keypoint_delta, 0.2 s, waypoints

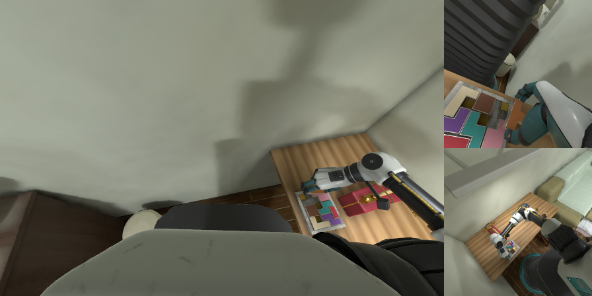R 360 658 193, 0 100 0, -100 0 3, 64, tips 15 7 124, 24 87 125, 7 87 125, -10 41 59, -21 40 53. Base. Camera 1544, 0 86 50, 100 0 0

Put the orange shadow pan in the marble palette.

R499518477484501514516500484t500507500i500496500m500498501r500500500l500500500 B500500500
